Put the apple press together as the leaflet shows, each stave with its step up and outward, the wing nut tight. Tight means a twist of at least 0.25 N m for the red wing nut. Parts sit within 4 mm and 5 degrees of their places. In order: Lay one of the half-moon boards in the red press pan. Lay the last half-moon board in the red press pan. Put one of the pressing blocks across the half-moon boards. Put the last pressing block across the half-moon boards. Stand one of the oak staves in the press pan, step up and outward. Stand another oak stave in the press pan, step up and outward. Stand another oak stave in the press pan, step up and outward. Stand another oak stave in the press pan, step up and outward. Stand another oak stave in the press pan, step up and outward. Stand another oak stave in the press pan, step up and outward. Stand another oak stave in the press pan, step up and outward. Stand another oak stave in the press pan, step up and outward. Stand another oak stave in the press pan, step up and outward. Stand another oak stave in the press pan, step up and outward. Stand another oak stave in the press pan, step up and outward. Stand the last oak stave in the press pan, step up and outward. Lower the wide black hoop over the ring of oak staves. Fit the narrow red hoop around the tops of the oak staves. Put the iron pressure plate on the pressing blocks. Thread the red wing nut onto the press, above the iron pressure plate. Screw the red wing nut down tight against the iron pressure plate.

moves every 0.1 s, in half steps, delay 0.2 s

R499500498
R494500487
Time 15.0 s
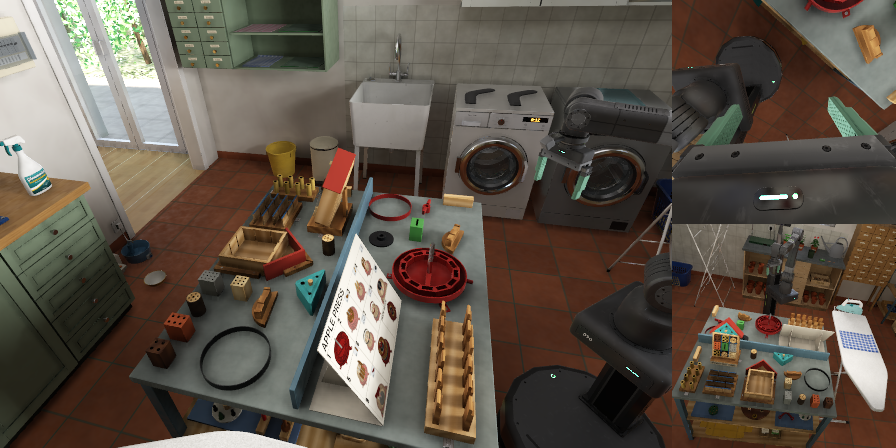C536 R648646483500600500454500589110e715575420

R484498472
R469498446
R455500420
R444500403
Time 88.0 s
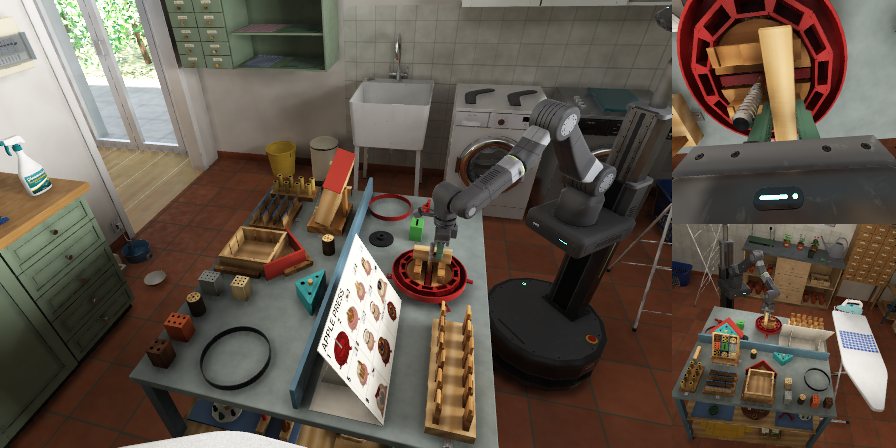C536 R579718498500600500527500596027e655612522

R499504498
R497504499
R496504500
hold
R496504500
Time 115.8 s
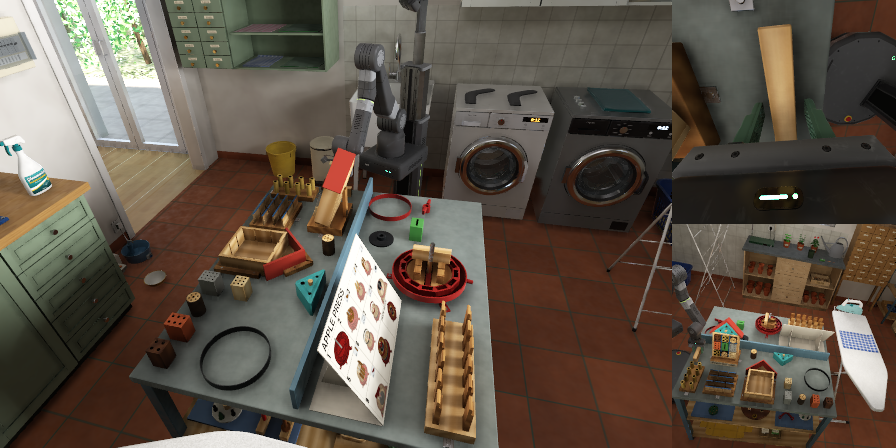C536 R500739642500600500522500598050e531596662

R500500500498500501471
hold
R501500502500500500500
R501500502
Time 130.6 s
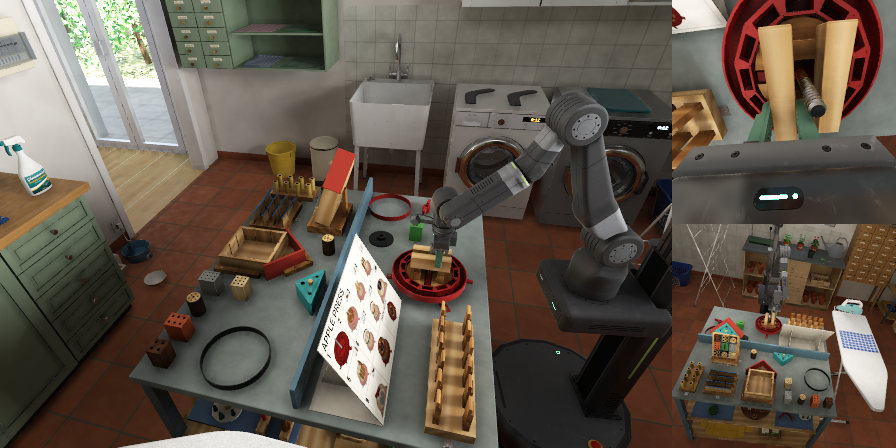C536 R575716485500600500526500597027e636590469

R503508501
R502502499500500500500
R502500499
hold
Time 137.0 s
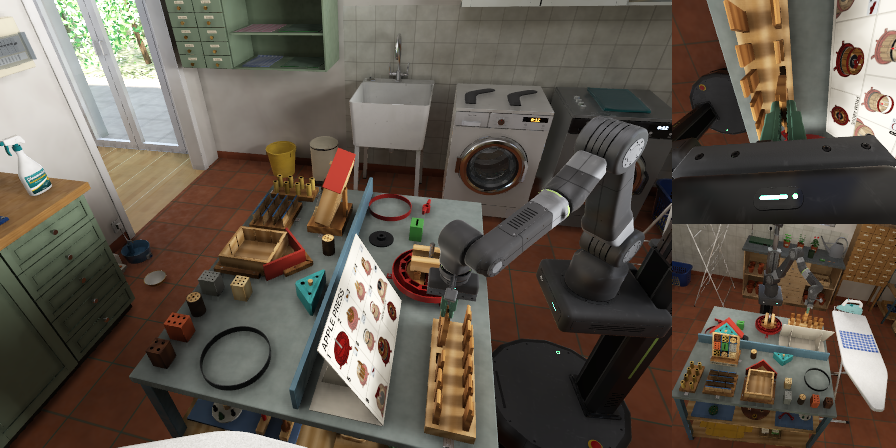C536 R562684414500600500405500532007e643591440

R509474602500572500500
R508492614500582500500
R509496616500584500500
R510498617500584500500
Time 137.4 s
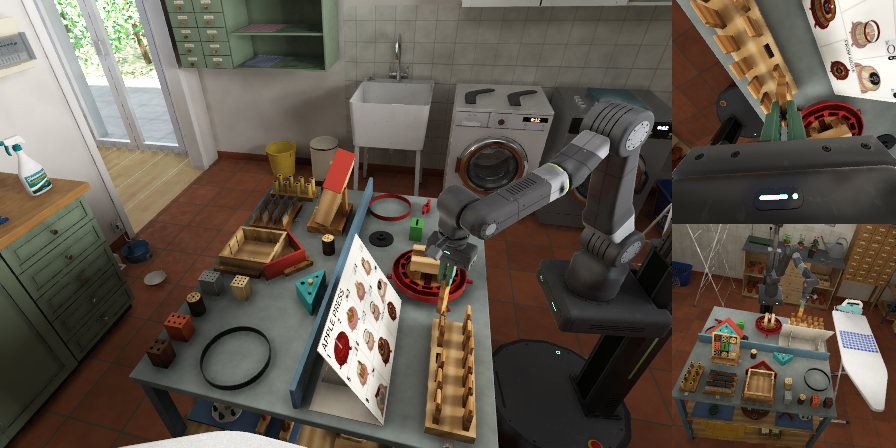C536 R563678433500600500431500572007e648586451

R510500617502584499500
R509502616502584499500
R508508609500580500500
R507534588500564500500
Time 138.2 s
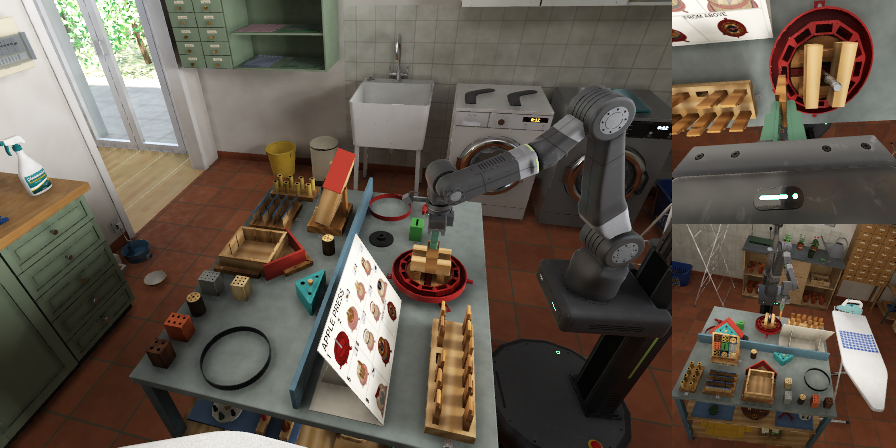C536 R565691473501600500525500597007e645586464

R502546499
R504522498
hold
hold
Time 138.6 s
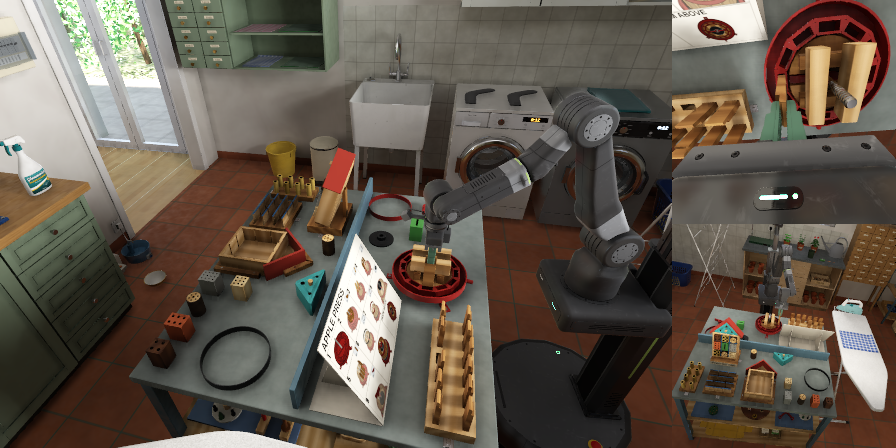C536 R565703473500600500525500597007e639589464

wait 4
R502498499
hold
hold
hold
R502500499
R502502499
R502506499
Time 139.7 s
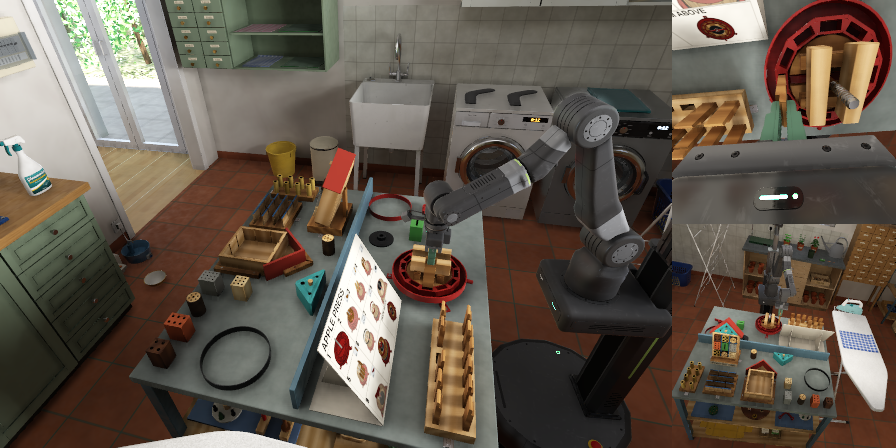C536 R565703473500600500525500597007e640589464

R503508501
R503508501
R502508499
R500508500
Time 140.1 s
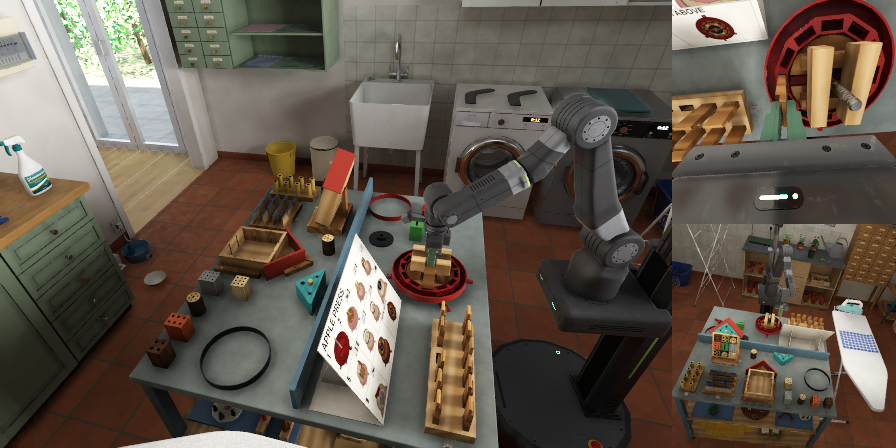C536 R565704473500600500525500597007e639589463

R501510502
R503510501
R502508499
R502508499
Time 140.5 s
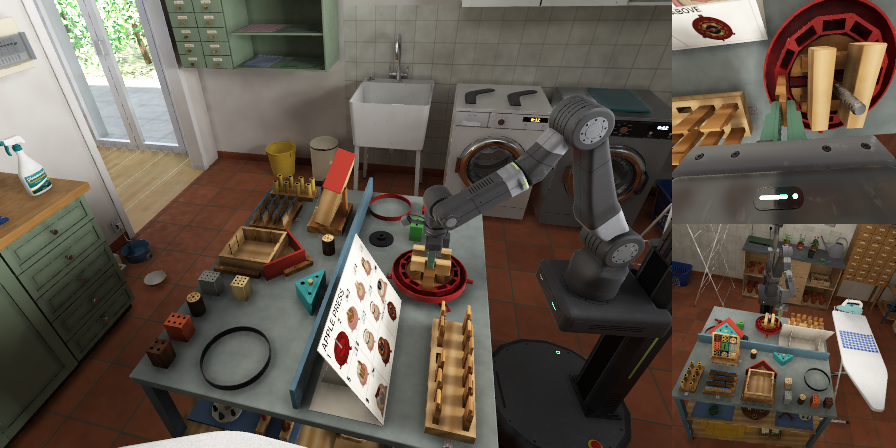C536 R565707473500600500525500597007e637590463

R503508501
R503508501
R502508499
R502508499
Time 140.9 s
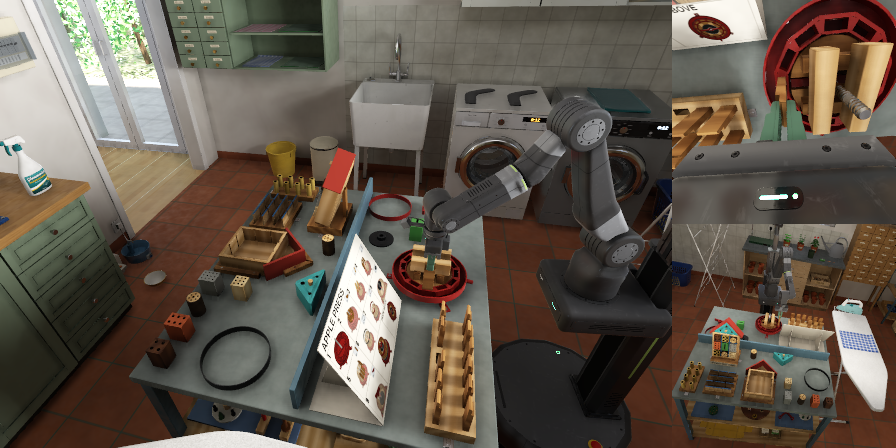C536 R565709473500600500525500597007e636591463

R503506501
R503504501
hold
hold
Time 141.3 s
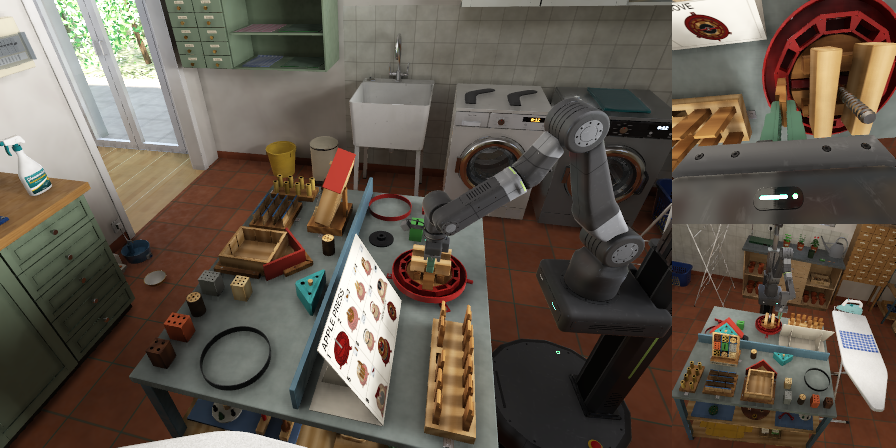C536 R565711473500600500525500597007e635591463

R502500499500500500511
hold
hold
hold
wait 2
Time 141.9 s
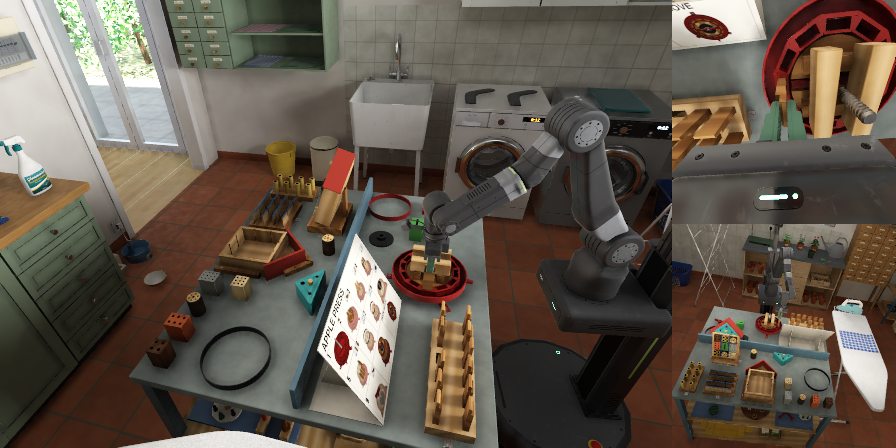C536 R565711473500600500525500597018e635591463

R503488501
R501470502
R503454488499494498500
R507442463499480498500
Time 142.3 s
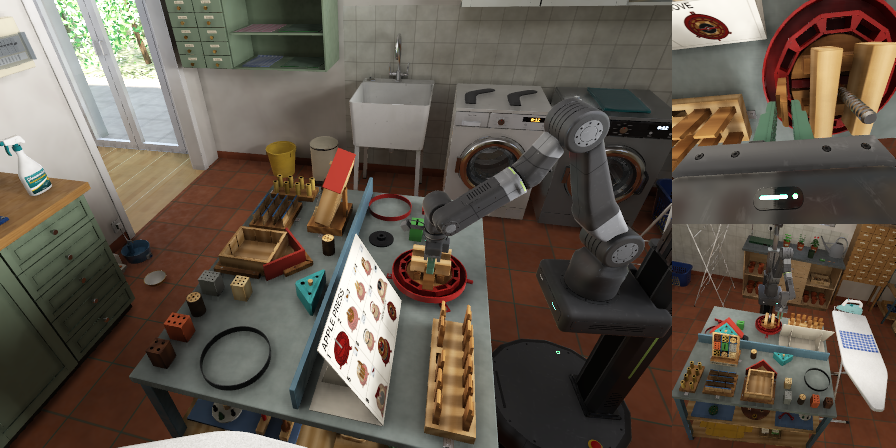C536 R565709473500600500525500597018e637590463

R509452436500464500508
R511476408500448500500
R514494391500438500500
R515498384498434501500
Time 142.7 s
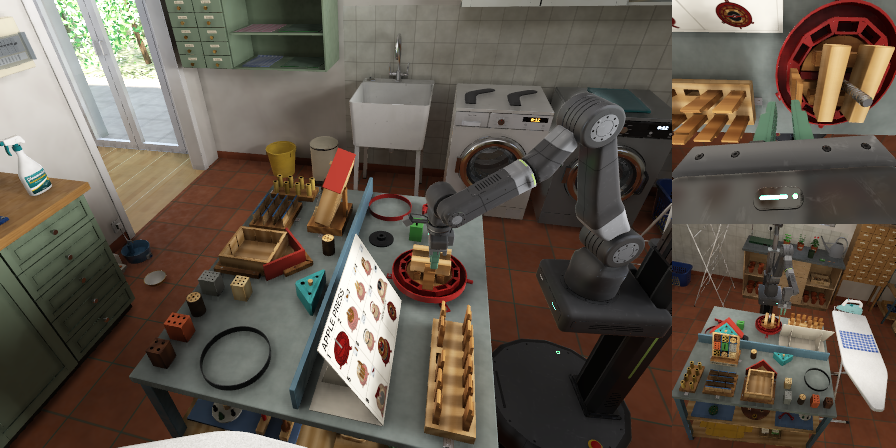C536 R567699462500600500505500600018e643587458

R515498384498434501500
R516498386498434501500
R516498386498434501500
R516498386499436498500
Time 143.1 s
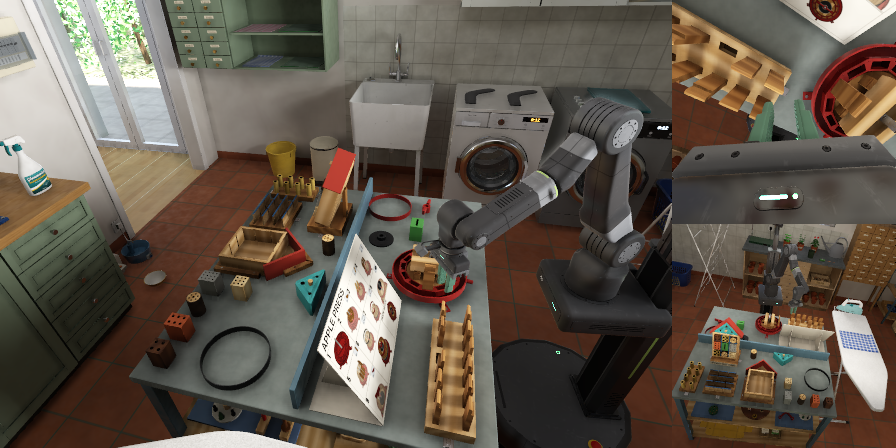C536 R569699436500600500455500590026e645588448

R515498384499436498500
R513498385498434501500
R514508396498440501500
R514526413498450501500
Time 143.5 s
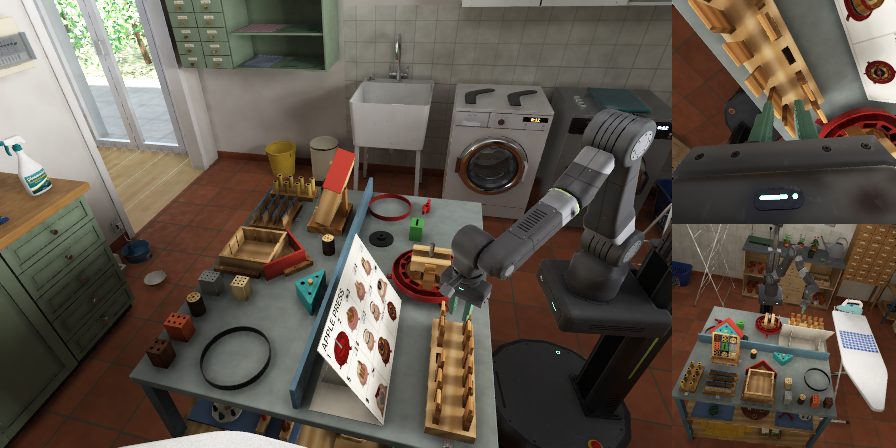C536 R572698410501600500417500556026e645591437

R510538442498466501500
R504540476498484501500
R500530496
R501514502
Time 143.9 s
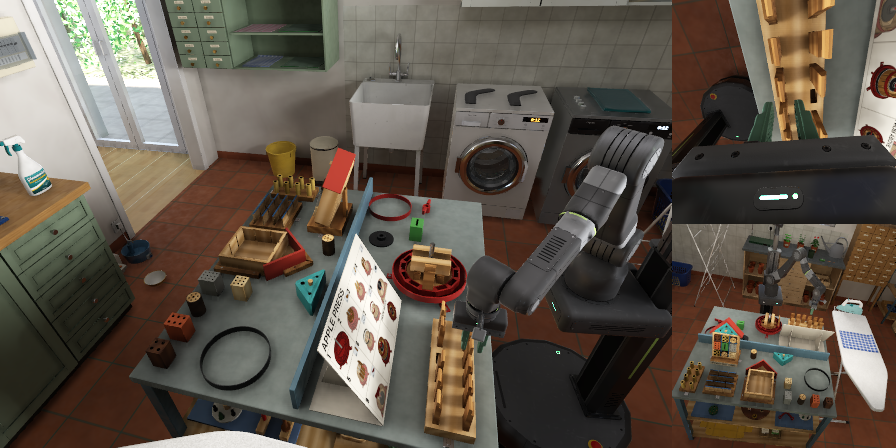C536 R575705393500600500403500526026e643596428

hold
hold
hold
hold
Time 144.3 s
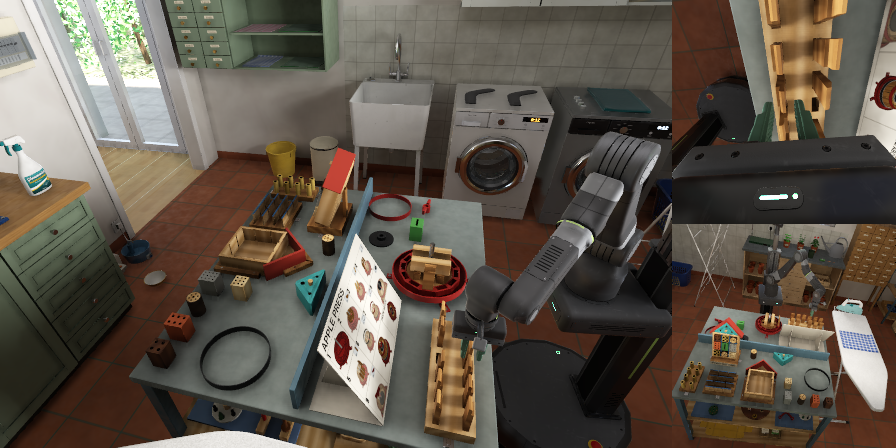C536 R574708393500600500403500526026e642596428

hold
hold
R502498504
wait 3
R503516501
R505534502
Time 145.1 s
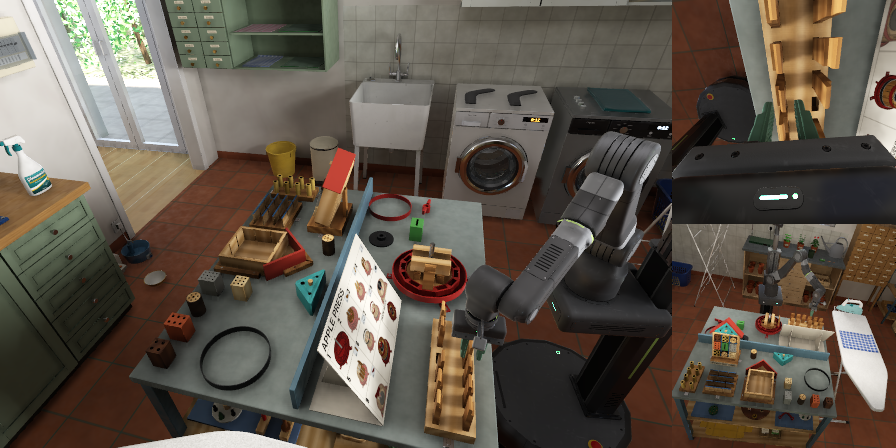C536 R574708393500600500403500526026e642596428

R505540502
R504534503
R504520503
R503508501500500500474
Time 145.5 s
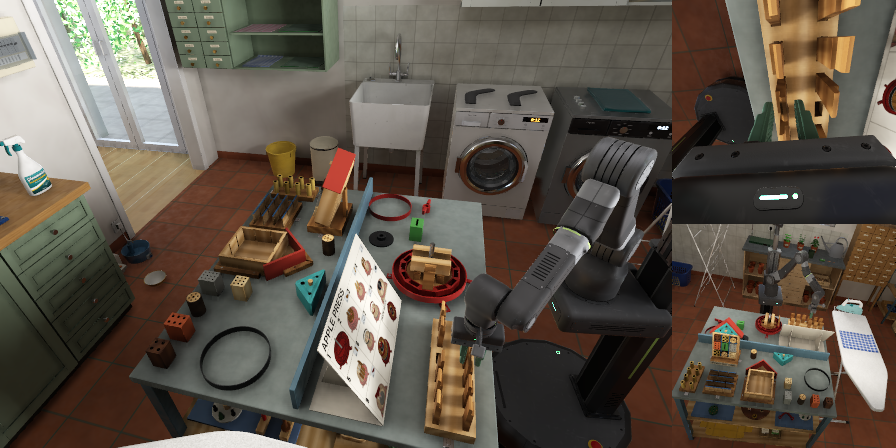C536 R575716393500600500403500526026e640599426

R503502501
hold
hold
hold
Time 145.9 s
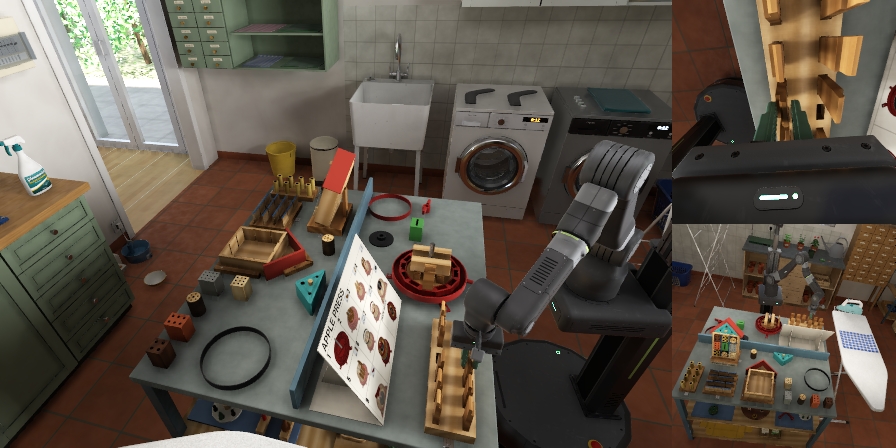C536 R575717393500600500403500526007e639600425

hold
R501494502
R503478501
R503456501
R503426501
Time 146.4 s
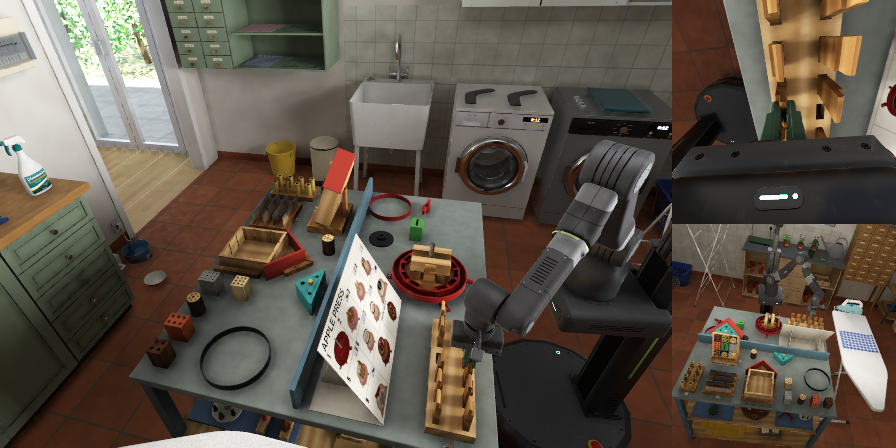C536 R575716393500600500403500526007e640599426

R501400502
R501390502
R502390504
R502390508502502499500
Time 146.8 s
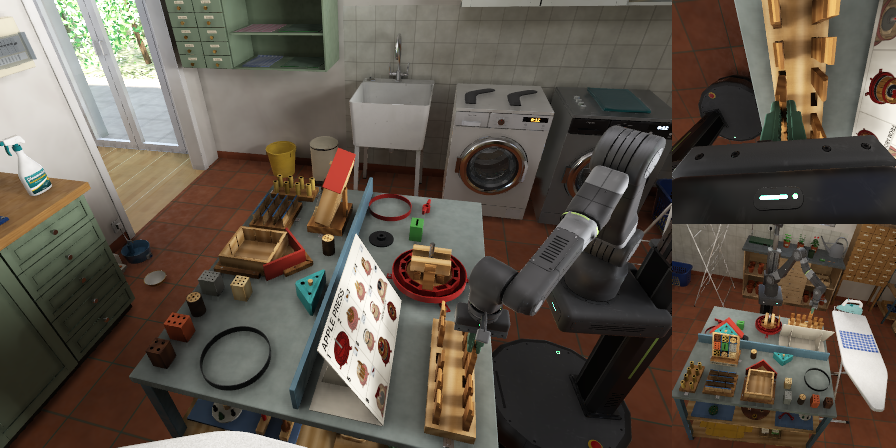C536 R575693393500600500403500526007e647592431

R502396517502506499500
R503420552500518500500
R503448589500532500500
R503474612500542500500
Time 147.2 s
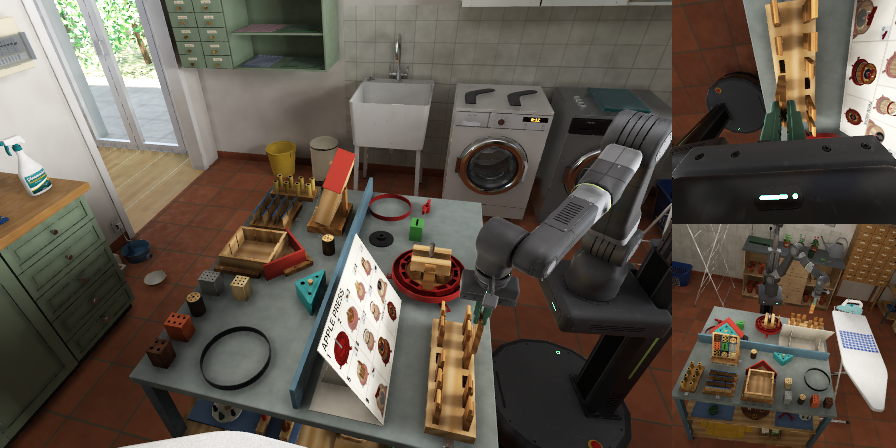C536 R575674399500600500405500532007e653587439

R504490618500546500500
R505498622500546500500
R504500624502546499500
R504500623502546499500
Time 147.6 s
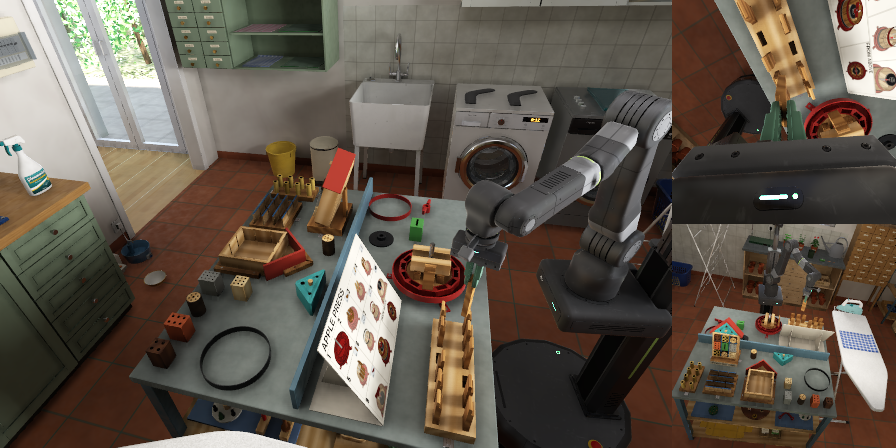C536 R576671424500600499422501562007e659582451

R504498623501546502500
R504498623501546502500
R504502623502544499500
R504518614502542499500
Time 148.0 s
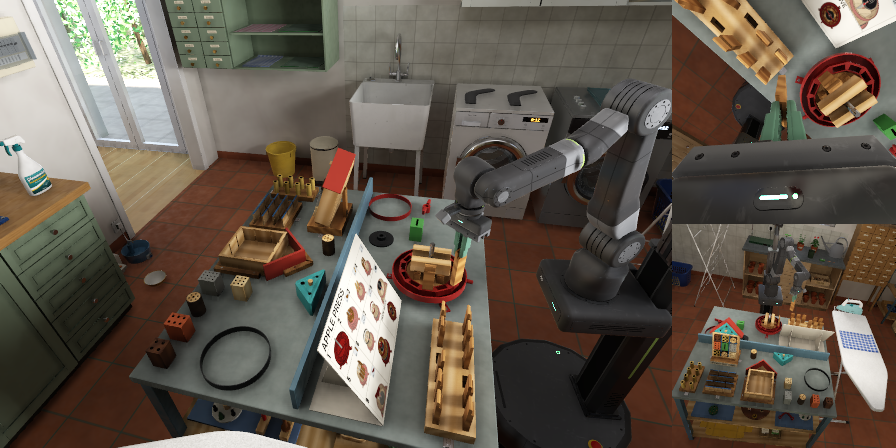C536 R576671452500600499449501586007e662579460

R502536597502536499500
R501564562503522501500
R500586527503510501500
R501596506
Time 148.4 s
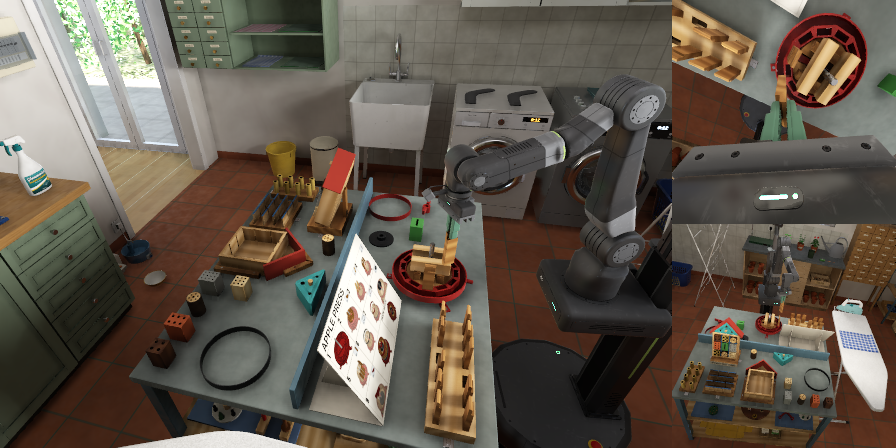C536 R576679472500600500472501596007e659580465

R503592501
R504572500
R502550499
R502524499
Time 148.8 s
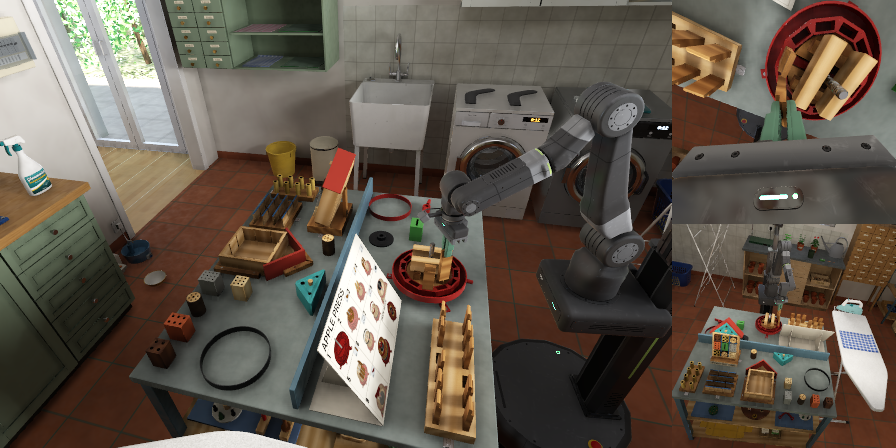C536 R576699473501600500474500596007e649584464

hold
R503498501
hold
hold
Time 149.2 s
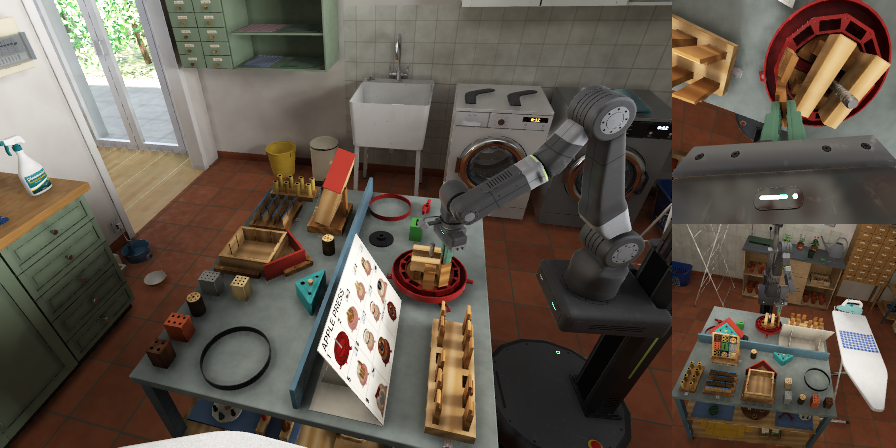C536 R576702473500600500474500596007e647585464

hold
R502500499
hold
R502498499
hold
R502498499
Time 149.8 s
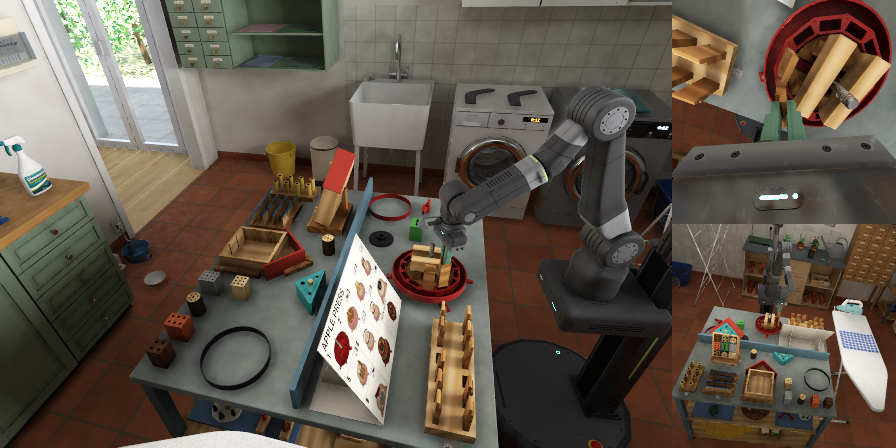C536 R576702473500600500474500596007e647585464

hold
R502500499
R502502499
R504506500498500501500
R504508500
R502508499
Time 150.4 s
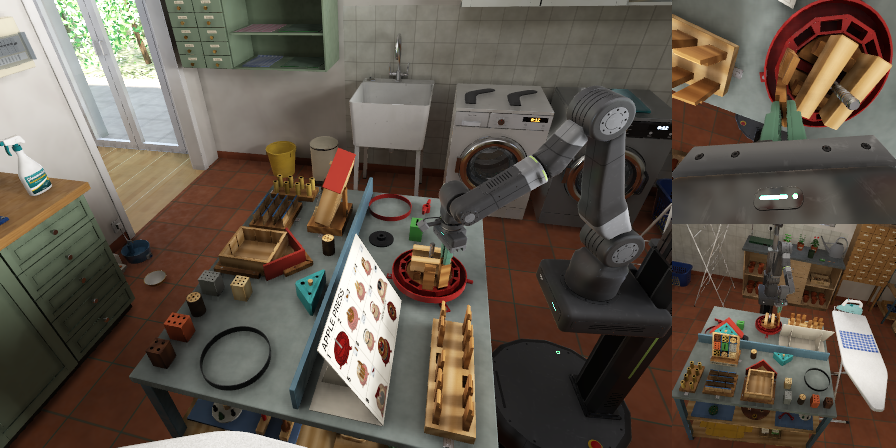C536 R576703473500600500474500596007e647585464

R500508500
R502508499
R502508499
R502508499
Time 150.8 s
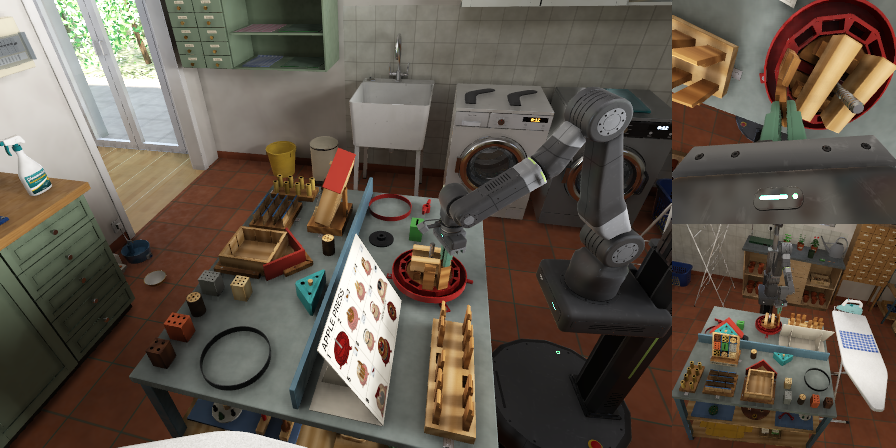C536 R576706473500600500474500596007e646586464

R503510501
R503510501
R502508499
R502508499
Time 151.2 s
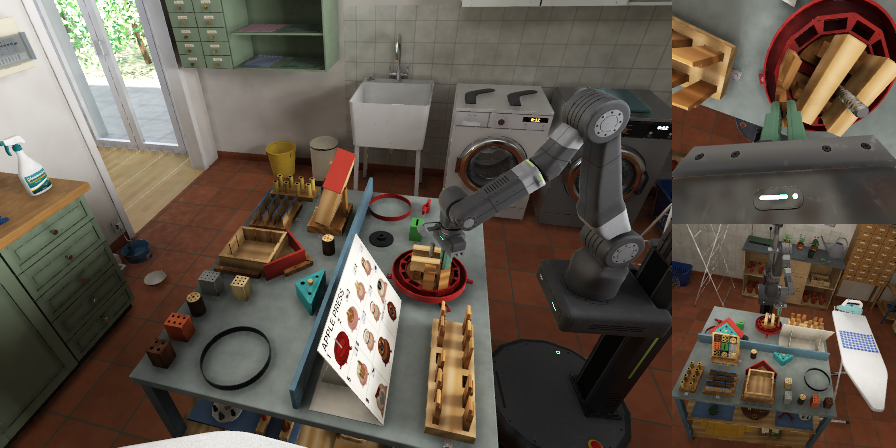C536 R576708473500600500474500596007e644586464

R502510499
R502508499
R502506499
hold
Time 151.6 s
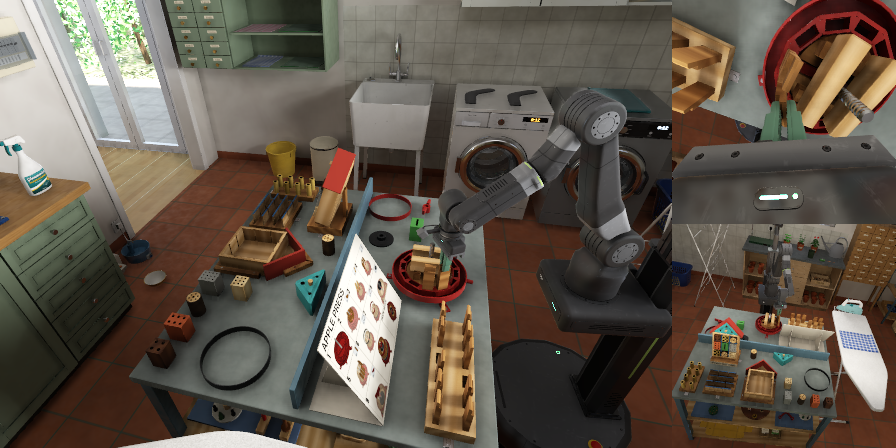C536 R576710473500600500474500596007e643587463

hold
R502500499500500500511
hold
hold
hold
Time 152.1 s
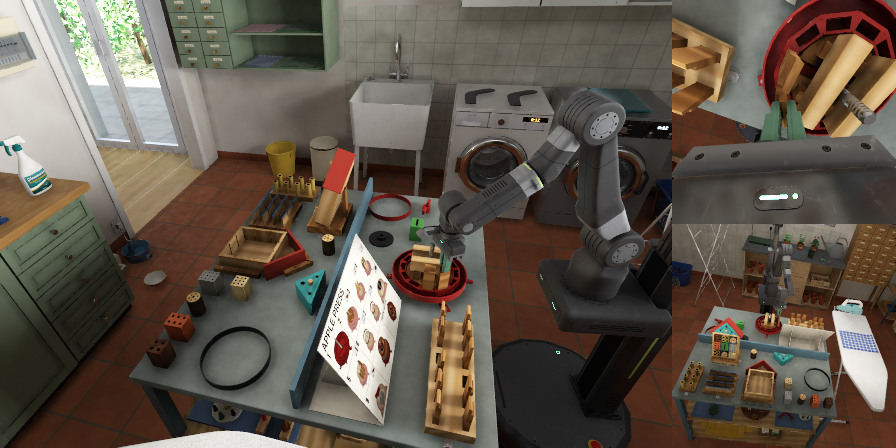C536 R576710473500600500474500596007e642587463

hold
R503498501
R503494501
R503480501
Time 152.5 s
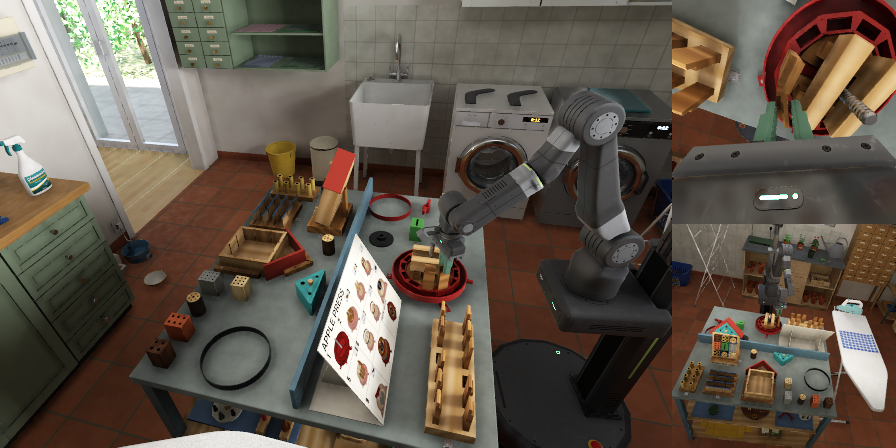C536 R576711472500600500474500596018e642587463

R503462496
R504448476498490501500
R505444451500478500508
R505462422500464500500
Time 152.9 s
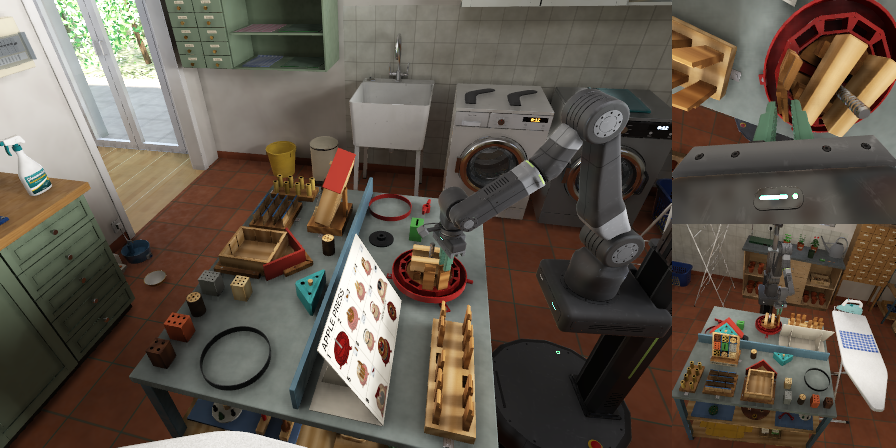C536 R577705472500600500473500596018e647585463

R506486397500454500500
R507498386500448500500
R506500384500448500500
R507500386498448501500
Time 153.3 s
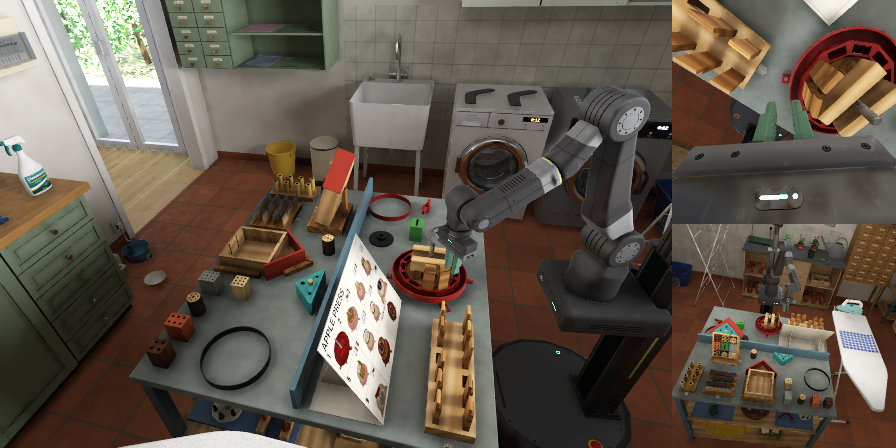C536 R577698452500600500445500584026e651584456

R509498385498448501500
R509498385500448500500
R505502386499448498500
R504518403497454499500
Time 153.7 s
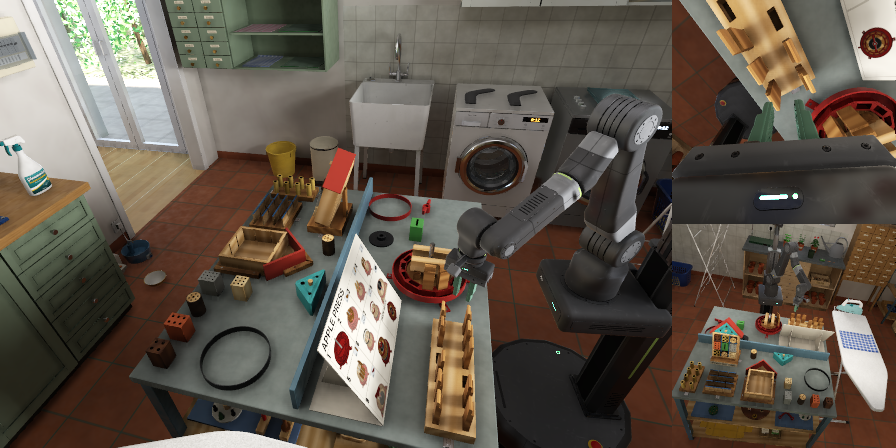C536 R579698426500600500417499555026e651586445

R506534424498464501500
R504542458498480501500
R503538488
R501522502
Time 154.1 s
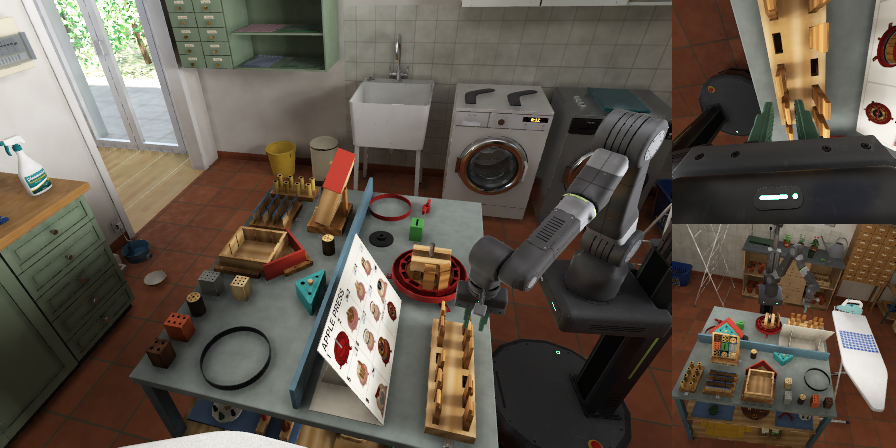C536 R580704406500600500404500527026e647590436

hold
hold
hold
hold
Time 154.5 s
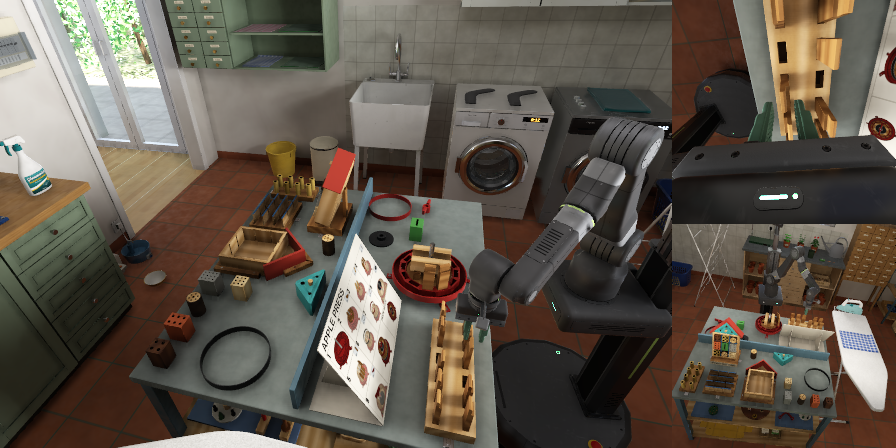C536 R580708406500600500403500526026e646591435

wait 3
R504518505
R504536505
R503540505
R502532504
R504520503
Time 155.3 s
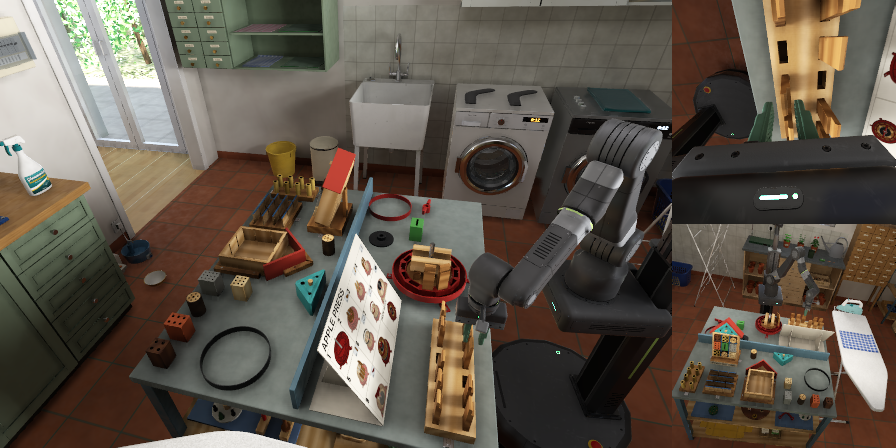C536 R580713406500600500403500526026e643593433

R504508503500498500474
hold
hold
hold
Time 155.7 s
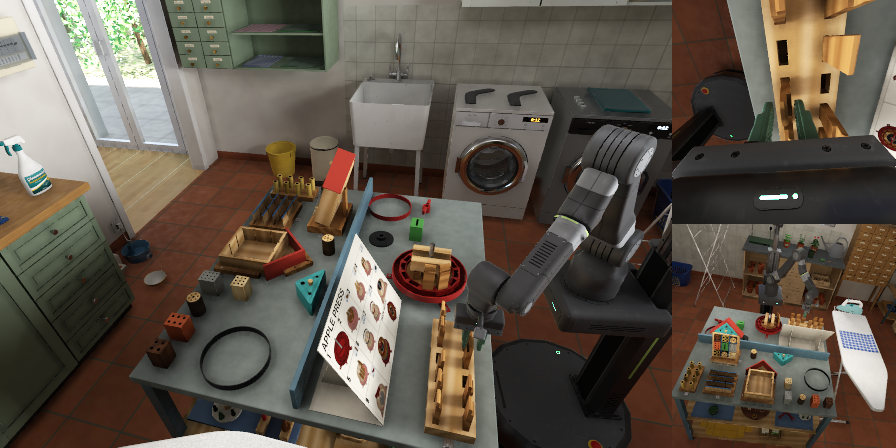C536 R580717407500600500403500525026e642595432

hold
hold
R501494502
R501478502
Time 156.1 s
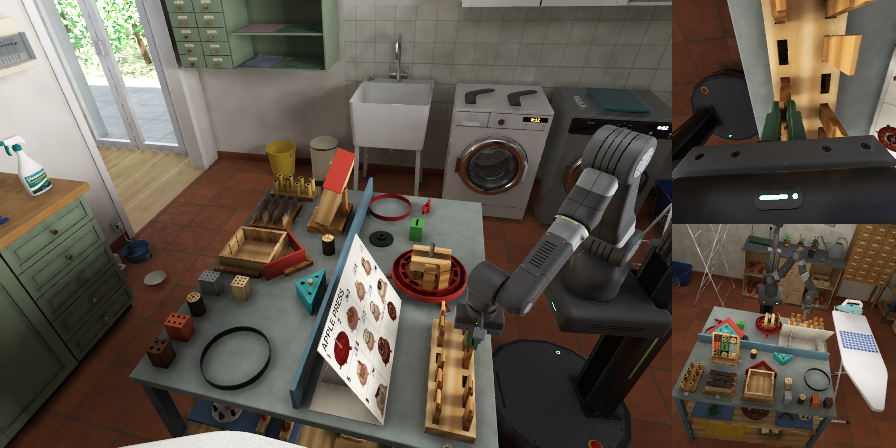C536 R580717407500600500403500525007e642595432

R503458501
R503428501
R503404501
R504394503
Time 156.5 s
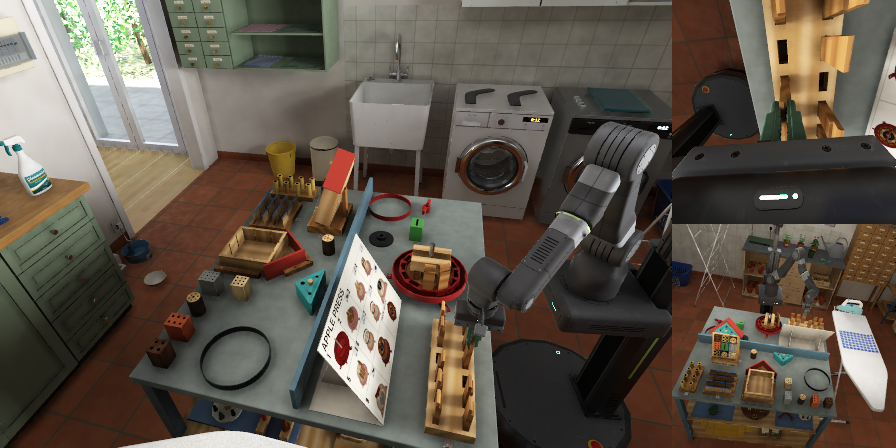C536 R580708406500600500403500525007e646591435

R502394504
R500392504
R497396512500496500500
R488416544500482500500
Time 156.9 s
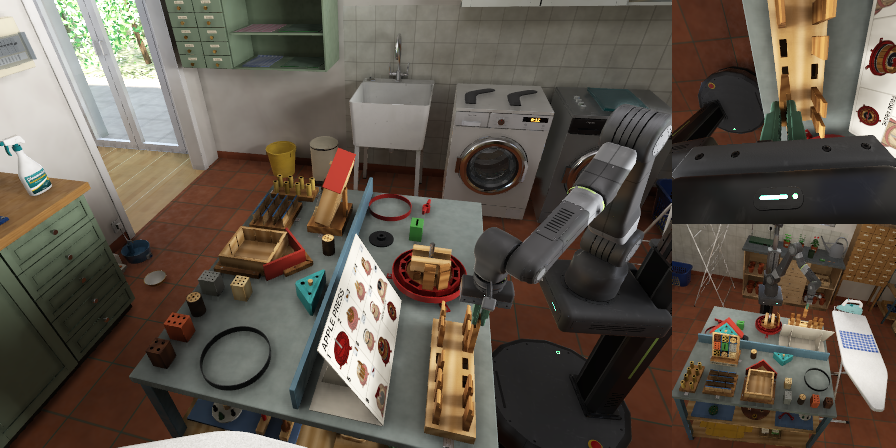C536 R580688407500600500403500525007e656585442

R476442578502468499500
R466470601500460500500
R464490610500456500500
R464500615501454502500
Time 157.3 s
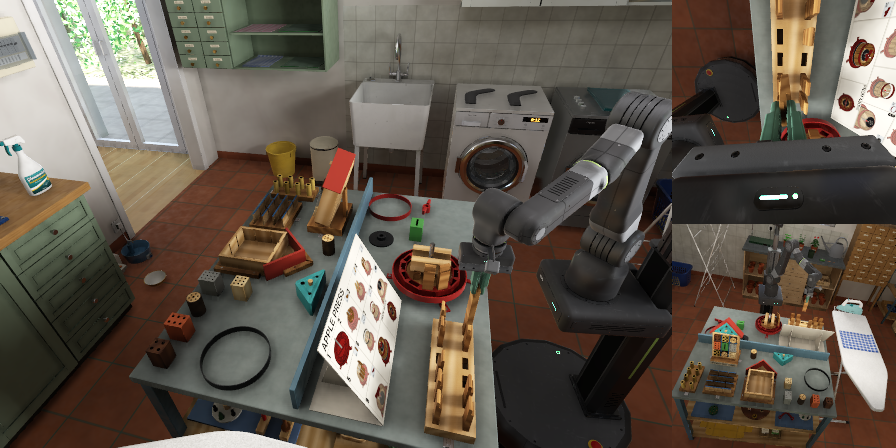C536 R576671419500600500400500508007e658582450

R463500613501452502500
R463498613503452501500
R462500614503452501500
R463500613500452500500
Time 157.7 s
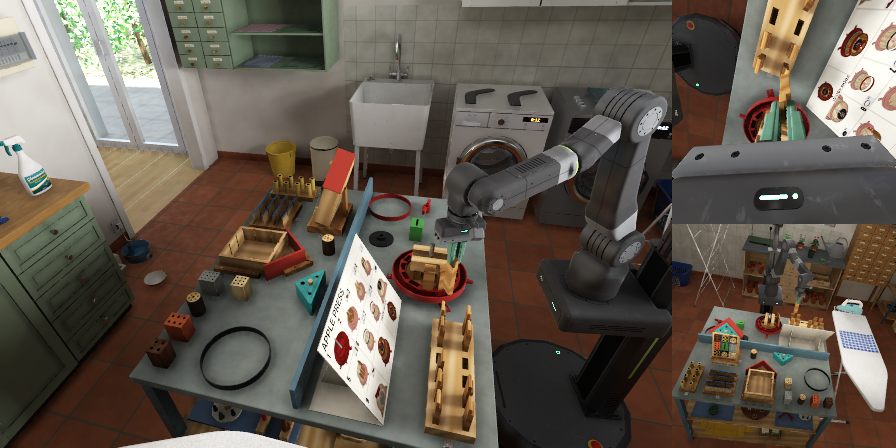C536 R568671444500600499404500472007e654583457

R465502612500454500500
R467520602501458502500
R473542586501464502500
R483566553503476501500
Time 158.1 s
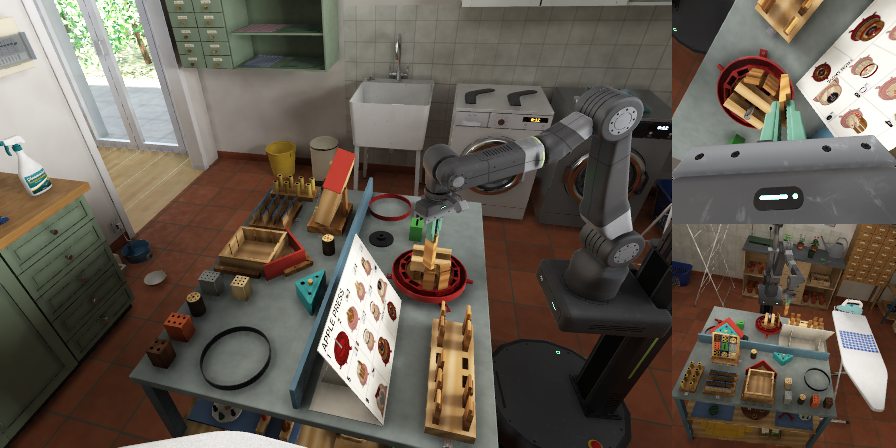C536 R559672469500600499420500440007e646585464

R494584520
R502592504501498502500
R503588501
R502570499500500500500
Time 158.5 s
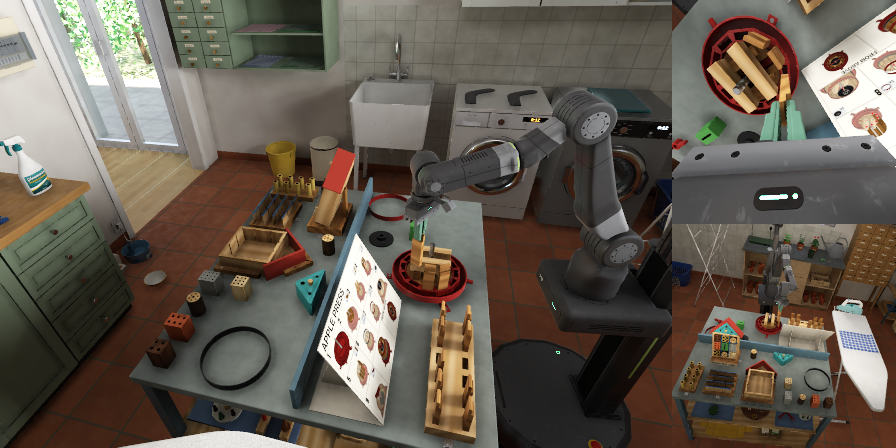C536 R556691479500600500430500429007e637590466

R502548499
R504524498
hold
hold
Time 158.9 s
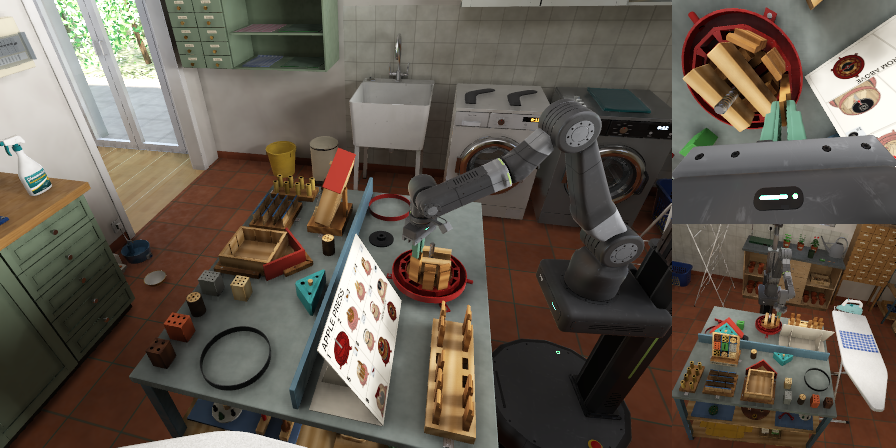C536 R556702479500600500430500429007e632593466

hold
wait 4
R502500499
hold
R502498499
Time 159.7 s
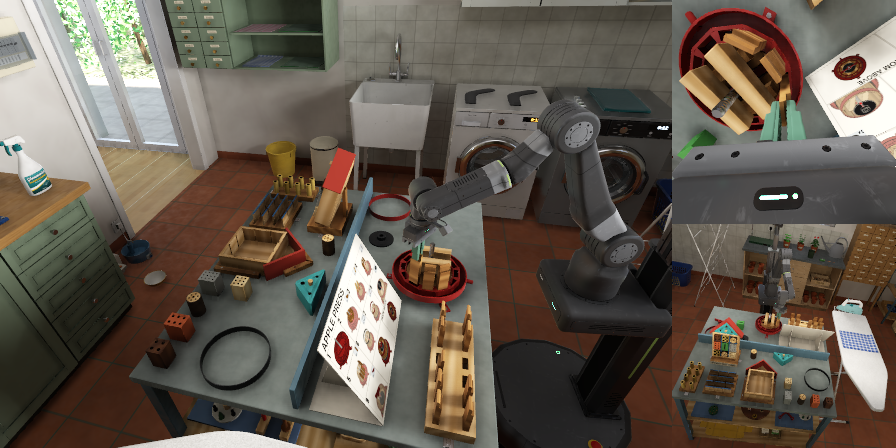C536 R556702478500600500430500429007e632593466

hold
hold
R503502501
R503506501
R503508501
